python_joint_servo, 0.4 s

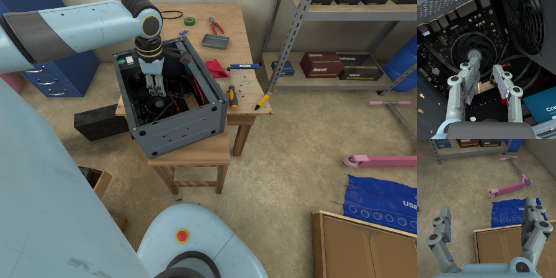R joints -3 13 95 36 -29 138, 526 -268 615, 83 21 -52, 36 -91 21, 104. L joints -8 38 99 29 -83 139, 325 472 563, 1 14 -99, 73 67 10, 23. Torso joints 323. Camera 127 47 979, 36 36 -86, 70 -71 0
right.servo_j([-0.059, 0.221, 1.657, 0.633, -0.511, 2.410])
right.gripper.move(0.104)
left.servo_j([-0.139, 0.659, 1.725, 0.502, -1.456, 2.430])
left.gripper.move(0.023)
torso.move(0.323)

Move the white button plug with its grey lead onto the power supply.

left.servo_j([-0.117, 0.678, 1.693, 0.524, -1.394, 2.329])
